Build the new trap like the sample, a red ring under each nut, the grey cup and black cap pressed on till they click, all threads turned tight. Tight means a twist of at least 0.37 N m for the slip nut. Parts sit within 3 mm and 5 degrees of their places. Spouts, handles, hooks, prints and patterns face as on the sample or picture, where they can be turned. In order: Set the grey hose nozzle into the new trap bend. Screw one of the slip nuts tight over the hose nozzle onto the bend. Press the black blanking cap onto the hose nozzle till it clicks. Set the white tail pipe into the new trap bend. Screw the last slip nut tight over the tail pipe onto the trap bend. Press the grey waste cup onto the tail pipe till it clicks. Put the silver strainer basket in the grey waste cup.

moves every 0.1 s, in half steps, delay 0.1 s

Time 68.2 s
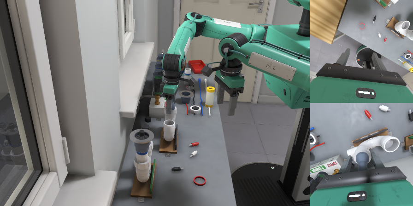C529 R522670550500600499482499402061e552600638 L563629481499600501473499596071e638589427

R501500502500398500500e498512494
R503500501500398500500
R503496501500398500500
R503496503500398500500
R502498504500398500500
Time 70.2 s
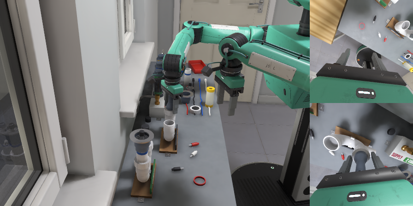C529 R522670550499600500445500584061e551610639 L563629481499600501473499596071e638590427

R502498504500442500500
R503498503500480500500
R503498501
hold
hold
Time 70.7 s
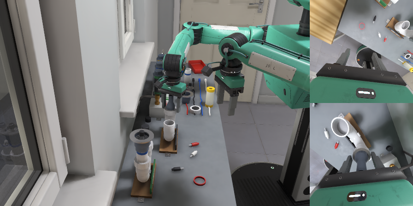C529 R522670550500600500414500550061e551611639 L563629481499600501474499596071e638589427

hold
R501498502500502500488
R501498502500510500500
R502498504500544500500
R505498502500582500500
R503498503500598500500
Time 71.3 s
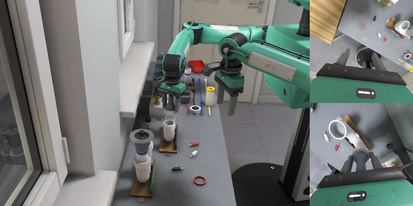C529 R521670550500600500422499563053e551611639 L563629481499600501474499596071e638589427

R503498503500600500494
R502498504500602500500e501492497
R502498504501604502500
R502498506501602502500
R502498506501602502500
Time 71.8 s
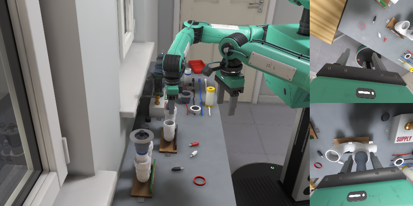C529 R522670550500600500507500600053e551609639 L563629481499600501473499596071e638589427

R503498507501602502500
R503498507501602502500
R504498509501602502500e502490499
R504498509501602502500e502486495
R505498511501604502500
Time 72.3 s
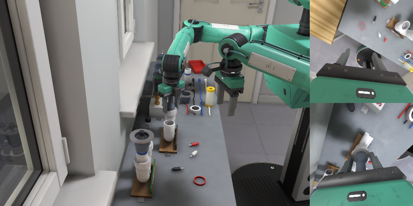C529 R521671549501600500586500551053e551607638 L563629481500600501473499596071e638589427

R505498511503602501500
R506498510503602501500
R507498512503602501500
R509498511503602501500
R509498511503602501500
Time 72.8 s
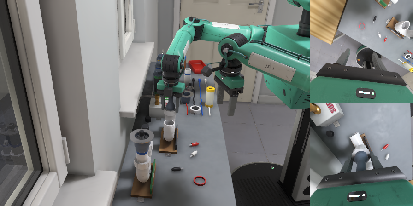C529 R521671549501600499590499457053e551605638 L562629481500600501474499596071e638590427

R511498511502602499500
R511498511502602499500e502486495
R511498511504602498500e502484490
R512498508503602497500e502488490
R512498508501600497500
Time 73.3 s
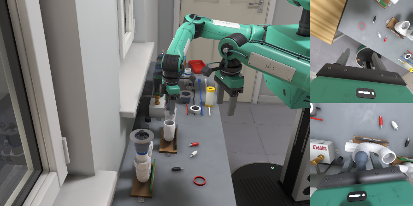C529 R520671550499600498514499401053e552601638 L562629481499600501474499596071e638589427

R512498508501600497500
R511498506501602497500
R511498506499602498500
R510498504499600498500
R510498504499600498500
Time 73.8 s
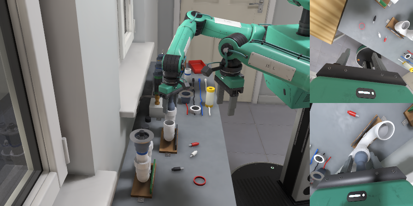C529 R521671550499600500426499433053e553597637 L563629481500600501474499596071e638589427

R508498503499602498500
R508498503497596499500e504484490
R508498503498558501500
R505498502500520500500
hold
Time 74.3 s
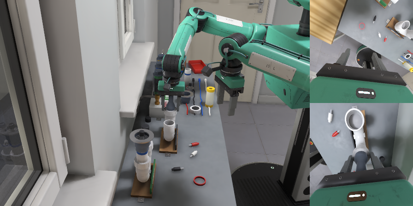C529 R521671550499600500400499509053e554593636 L563629481500600501473499596071e638590427

R505498502
hold
R503498501500500500500
hold
hold
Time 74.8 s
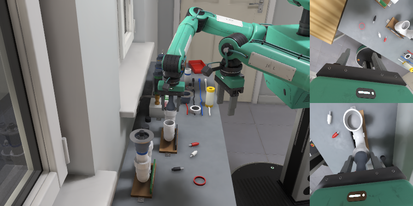C529 R521671550499600500401499512053e554593635 L563629481499600501474499596071e638589427

hold
R503498503500498500510
R505498502500488500508
R505498502500452500500
R503498503500418500500
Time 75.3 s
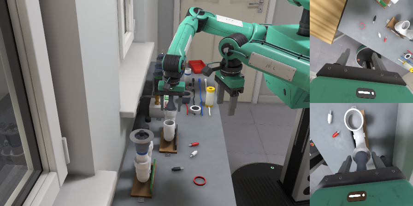C529 R522671550499600500400499508061e554593635 L563629481499600501473499596071e638589427

R500498504500402500500
R501498502500398500500
R501500502500398500500
R503498501500398500500
R502498504500398500500
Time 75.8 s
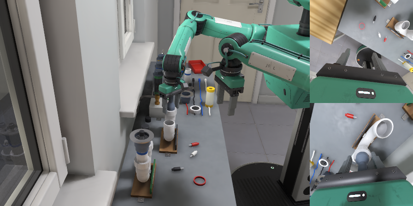C529 R522671550500600500432499427061e553598637 L563629481499600501474499596071e638589427

R501498502500398500500
R503498501500398500500
R503498501500398500500
R503500503502400499500
R502498504500400500500e498508496
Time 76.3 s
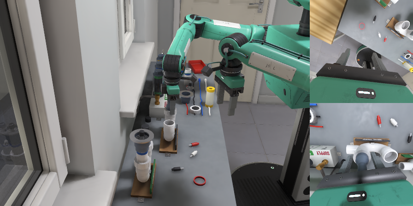C529 R522671550500600499522500402061e552602638 L563629481499600501473499596071e638589427

R501498502499398498500
R503498501499398498500
R503498501500398500500
R502498504500398500500
R503498503500398500500
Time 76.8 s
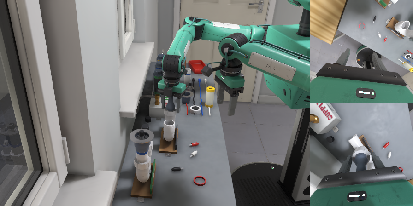C529 R522671550501600500593500463061e551605638 L563629481499600501473499596071e638590427

R503498501500398500500
R501498502499398498500
R501500502499398498500
R503500501500400500500e500504494
R503496501500398500500
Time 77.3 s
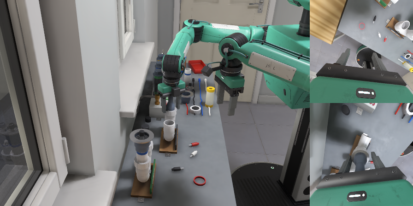C529 R522671550501600500583499556061e551608639 L563629481499600501474499596071e638590427

R503496501500398500500
R502498504500398500500
R502498504499398498500
R501498502499398498500
R501500502500398500500
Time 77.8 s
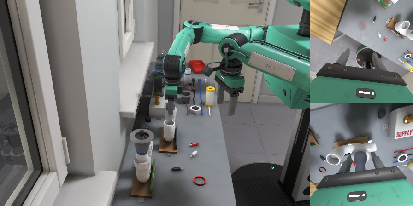C529 R522671550500600500500500600061e551610639 L563629481499600501474499596071e638590427

R501500502500398500500
R503498503500400500500
R503498503500406500500e500498494
R501498502500442500500
R501496502500480500500
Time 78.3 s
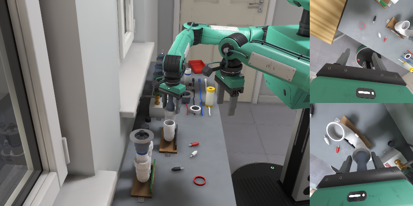C529 R522671550500600500418500558061e551611639 L563629481499600501473499596071e638590427

hold
hold
R501498502500502500487
R501498502500508500500
R503500501500538500500
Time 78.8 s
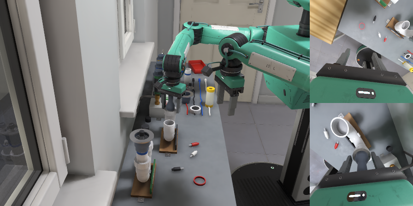C529 R522671550500600500414500551057e551611639 L563629481499600501473499596071e638590428

R504500500500572500500
R503500503500586500500
R503500503501588502494
R502500504501588502500
R502500504501588502500
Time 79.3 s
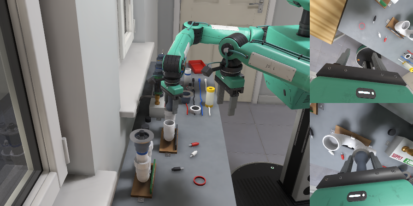C529 R522671550500600500460500591053e551610639 L563629481499600501473499596071e638590427

R502500504501588502500
R502500506501588502500
R500500506501588502500
R501500508501586502500
R501500508501578502500
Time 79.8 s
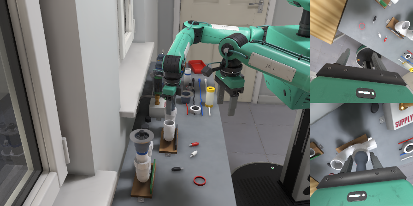C529 R522671549500600500541500591053e551609638 L563629481499600501473499596071e638590427

R502500510501566502500
R504500509501562502500
R504500509501562502500e500490496
R505500511501560502500
R505500511501560502500
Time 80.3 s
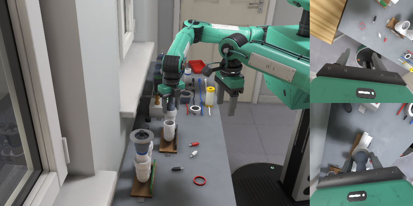C529 R521671549501600500588500547053e551607638 L563629481500600501473499596071e638590427

R505500511502560499500
R505498511502560499500
R506498510502560499500
R507498512502560499500
R507498512502560499500
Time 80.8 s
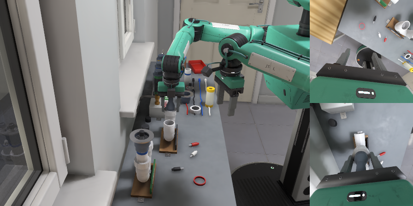C529 R521671549500600499600500492053e551606638 L563629481500600501473499596071e638590427

R509498511502560499500
R509498511504560498500
R509498511504560498500
R509498511503560497500
R511498511501560497500
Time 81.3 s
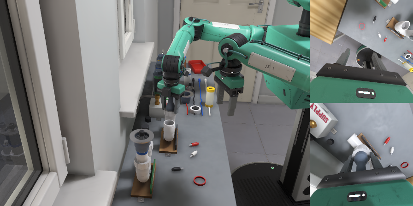C529 R521671549499600499579500439053e551605639 L562629481500600501473499596071e638590427

R511498511501560497500
R511498511503560497500
R511498511501560497500e501490491
R512498508501560497500
R512498508501560497500
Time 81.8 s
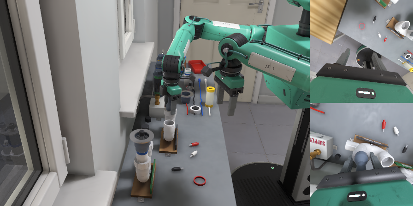C529 R521671549499600499533499405053e552602638 L562629481500600501474499596071e638589427

R512498508501560497500
R512498508501560497500
R511498506499560498500
R511498506499560498500
R511498506499562498500
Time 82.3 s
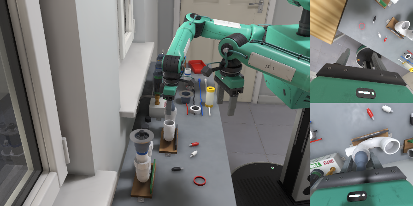C529 R521672550499600500476499403053e552600638 L563629481500600501474499596071e638589427

R511498506499562498500
R510498504499560498500
R510498504499560498500
R510498504497560499500
R510498504497560499500
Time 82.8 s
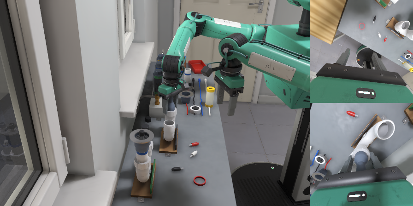C529 R521672550499600500427500432053e553598637 L563629481500600501474499596071e638589427

R510498502498562501500
R509498505500564500500
R502496506500480500500
hold
hold
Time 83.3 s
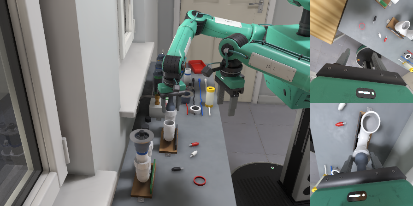C529 R521672549499600499409499458054e553597637 L563629480499600501473499596071e638589427

hold
hold
hold
R501498508500524500500
R501498508500550500500
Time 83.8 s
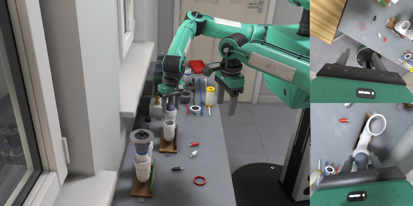C529 R521672549499600499412499452054e553598637 L563629481499600501474499596071e638589427

R501498508500558500500
R501496508500556500500
R502496506500536500500
hold
hold
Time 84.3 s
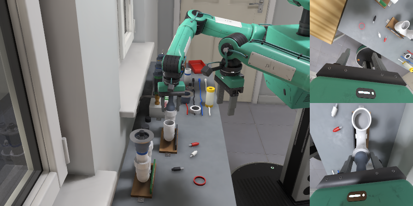C529 R521672550499600499400499491054e553596637 L563629481499600501474499596071e638589427

R501496502500508500500
hold
hold
R501496502500506500513
hold
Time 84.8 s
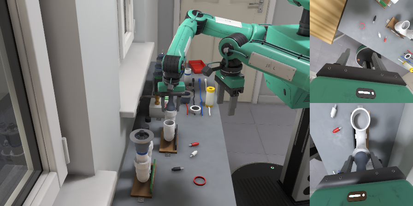C529 R521672550499600500400499492054e553596636 L563629481499600501473499596071e638589427

R503498503
R503500503
hold
R501498502
hold
hold
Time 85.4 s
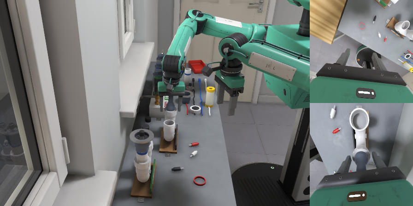C529 R521672550499600500400499495067e553596636 L563629481499600501473499596071e638589427

hold
hold
hold
hold
hold
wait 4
